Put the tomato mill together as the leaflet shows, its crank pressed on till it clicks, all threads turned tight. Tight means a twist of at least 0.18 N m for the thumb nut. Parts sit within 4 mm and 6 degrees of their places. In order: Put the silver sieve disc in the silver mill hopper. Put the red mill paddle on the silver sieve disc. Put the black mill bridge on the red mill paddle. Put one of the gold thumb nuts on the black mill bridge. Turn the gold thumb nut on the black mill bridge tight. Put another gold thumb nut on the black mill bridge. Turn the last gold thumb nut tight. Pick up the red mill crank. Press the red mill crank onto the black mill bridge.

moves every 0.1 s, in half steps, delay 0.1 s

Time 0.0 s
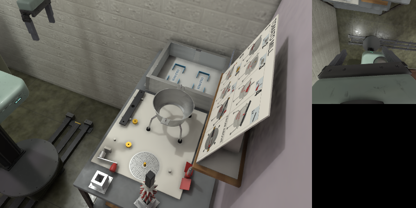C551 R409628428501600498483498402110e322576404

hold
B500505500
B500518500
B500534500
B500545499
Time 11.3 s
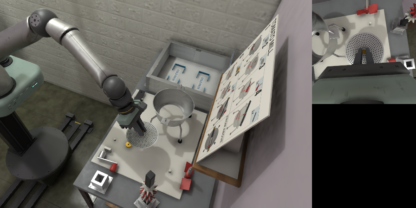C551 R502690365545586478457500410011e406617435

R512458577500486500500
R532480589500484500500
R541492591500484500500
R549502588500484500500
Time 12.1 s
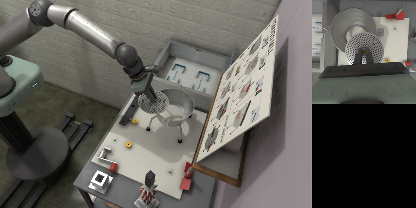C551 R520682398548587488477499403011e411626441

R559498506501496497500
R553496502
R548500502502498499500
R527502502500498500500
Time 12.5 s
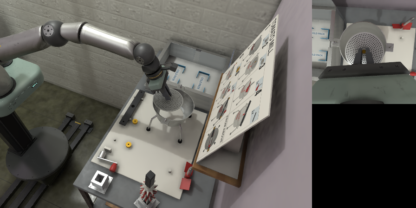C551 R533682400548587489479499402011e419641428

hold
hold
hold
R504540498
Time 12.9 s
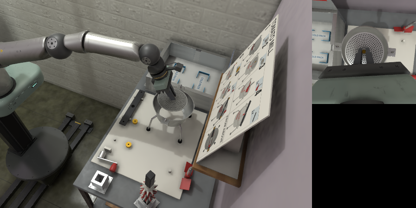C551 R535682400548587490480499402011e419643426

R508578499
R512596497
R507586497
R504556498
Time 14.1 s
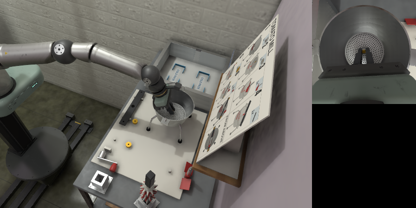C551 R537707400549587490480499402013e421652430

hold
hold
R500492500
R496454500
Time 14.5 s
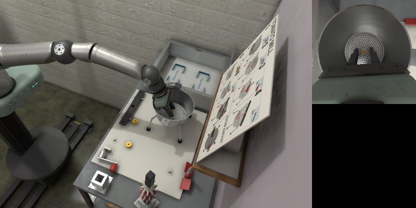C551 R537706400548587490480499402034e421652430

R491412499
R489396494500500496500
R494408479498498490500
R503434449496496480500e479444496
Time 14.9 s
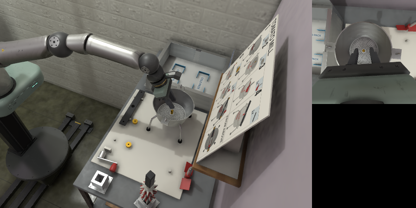C551 R535689399551585490480500402034e419644430

R510462423494496470500e479444485
R513474410495496465500e479456476
R512474413494496464500
R512478413492498464500
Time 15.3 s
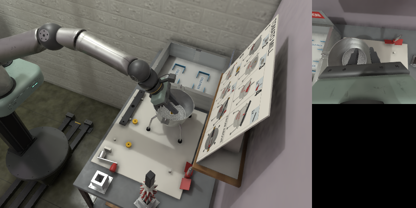C551 R538679380572569488484500401034e414631425

R513482415492502464500
R513488419492506464500
R509492425490510465500
R505496442491510473500
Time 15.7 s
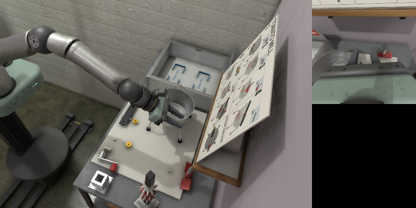C551 R541676361587546481479499402034e411628412

R504498462495508483500
R503500471495506487500e494506470
R502504469495506487500
R504506462495508483500
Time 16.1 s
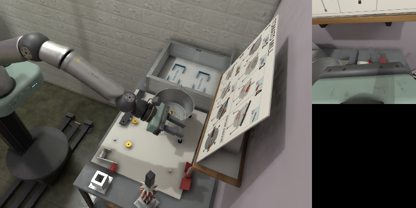C551 R541676353590535475473499404034e410629405

R506502452493510477500
R507496443491514473500e536566541
R505494438491516471500e538580530
R506496441490514470500e529584512
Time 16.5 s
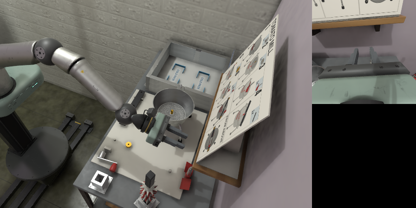C551 R542677341592516464464499407034e417642413

R505498464494508479500e516558502
R501500487499504492500
hold
hold
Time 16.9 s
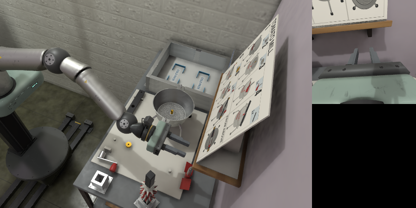C551 R543676336592507461460500408034e419650413

hold
hold
R500504500
R500514500e500512500
R500528500e500526500
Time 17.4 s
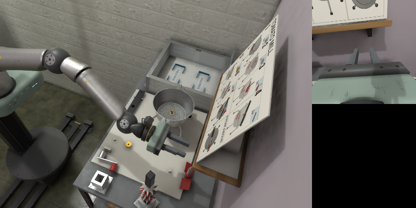C551 R543677336592507460460500408034e420651413

R500540500e500536500
R500542500e500540500
R500542500e500542500
R500540500e500540500
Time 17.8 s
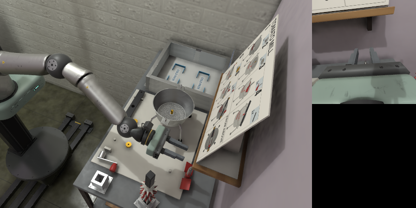C551 R543685336592507460460500408034e420657413

R500538500e500538500
R500536500e500538500
R500538500e500538500
R500536500e500536500
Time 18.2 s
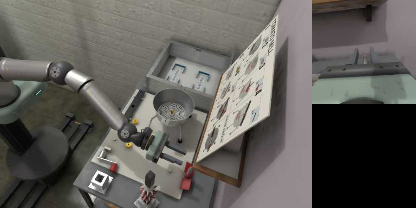C551 R543694336592507460460500408034e420667413

R500534500e500536500
R500536500e500538500
R501540502e500540500
R500534500e498536501
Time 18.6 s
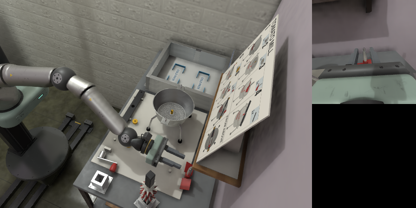C551 R543703336592507460460500408034e420677413

R500522500e497526499
R500508500e498512501
hold
hold
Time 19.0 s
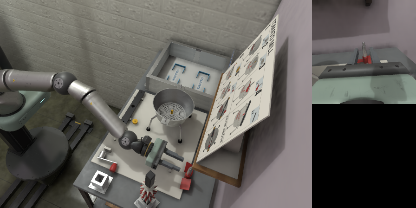C551 R543707336592507460460500408034e419681413

hold
hold
R526508489
R550516480
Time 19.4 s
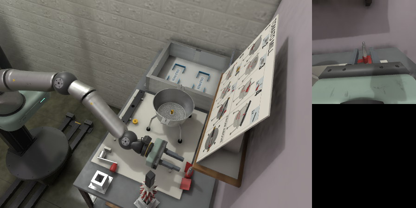C551 R544707336592507460460500408034e420684410

R546520479501500502500
R525506488
R510500492
R500500496499500498500
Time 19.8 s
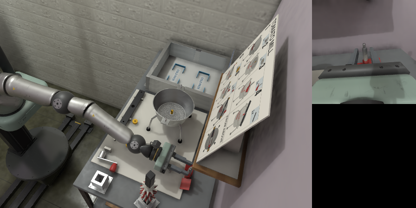C551 R552710333591508460460500408034e417699395

hold
R501500502500500500497
hold
R500500500500500500497
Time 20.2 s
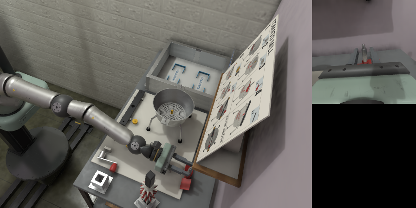C551 R552710333591507460460500408031e417699396

R500500500500500500497
R500500500500500500497
R500500500500500500497
R500502500500500500497
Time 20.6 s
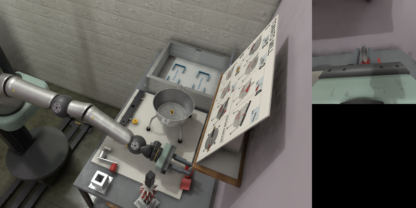C551 R552710333591507460460500408025e417699396

R500502500500500500497
R500500500500500500497
R500500500500500500497
R500500500500500500497
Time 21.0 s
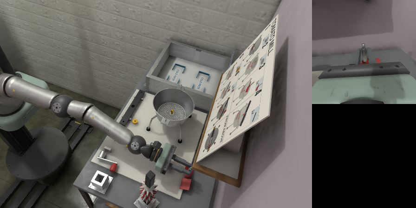C551 R552710332591507460460500408021e417699396

R500500500500500500497
R500500500500500500497
R500500500500500500497
hold
R500500500500500500497
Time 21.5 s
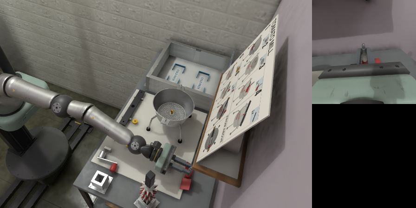C551 R552710332591507460460500408015e417699396

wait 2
R494500507500498500500
R481494512
R468494517
R462494518500502500500
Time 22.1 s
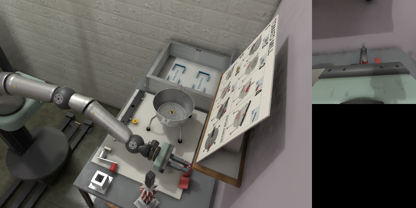C551 R548709335592507461461500408015e419688406

R467500515
R475506512500500500521
R487506505
R496502502
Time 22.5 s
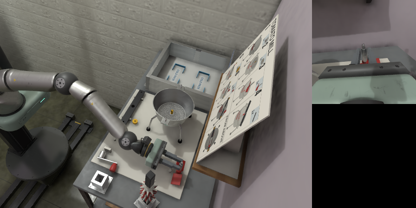C551 R542710337592507461461500408036e420682415

hold
R500500500501500502500
R498496501505494513500
R496490502507488523500
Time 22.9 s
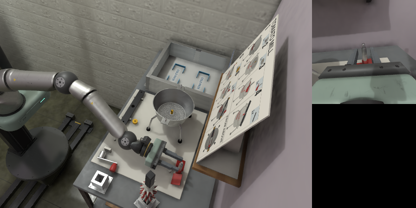C551 R542710338592509462461500408036e420682415

R494488500508488525500
R495492504508490520500
R494488502508490519500
R496488502506490519500
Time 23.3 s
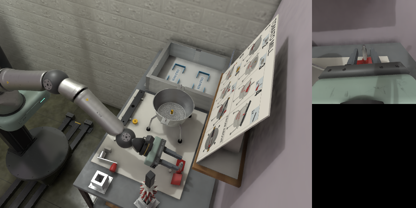C551 R541707338592528471470500405036e413669402

R494490500505490517500
R492494501506490519500
R494498500503494514500
R498502501
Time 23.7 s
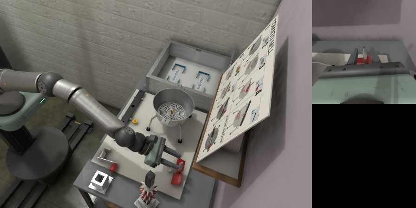C551 R540705338589540478476500403036e412669399

R500500500501500502500
R500500500
hold
hold
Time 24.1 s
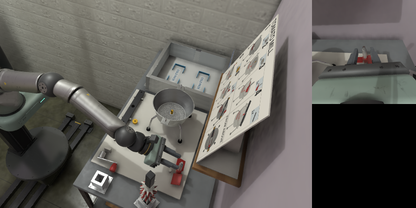C551 R540705338589541478476500403036e412669400

hold
R507504497
R515510494500502500500
R519514492
R517510495500502500500
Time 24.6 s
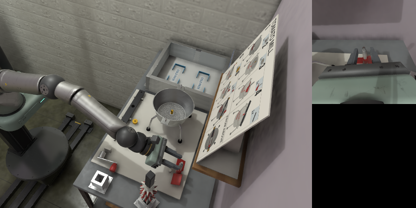C551 R542707337588541477475500403036e414676398

R510508498
hold
hold
R500500500500500500464
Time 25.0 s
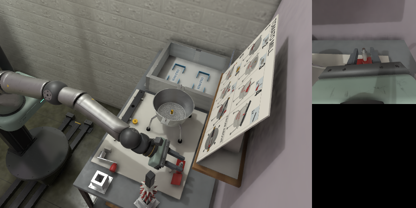C551 R544708337588541477474500403036e415679397

hold
hold
hold
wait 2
R500462500
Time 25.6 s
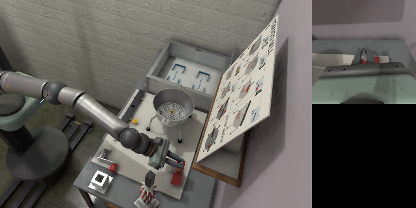C551 R544708337588541477474500403015e415679397

R499422503
R489404515
R484404530
R479402539499502498500
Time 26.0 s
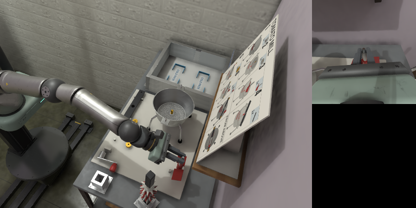C551 R543692339588541477475500403015e413669401

R475404538
R475404540500502500500
R475402540
R476404542
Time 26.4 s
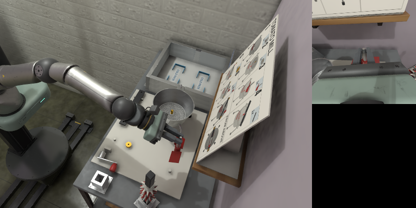C551 R538673347588540476473500404015e410657409

R476408547500502500500
R475422562
R478440580500504500500
R484466593
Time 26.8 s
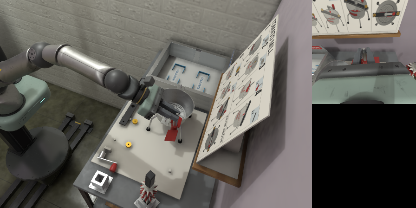C551 R532653358588541475472500404015e404646419

R489494601501504502500
R497522598501504502500
R507544592500504500500
R517564579500504500500
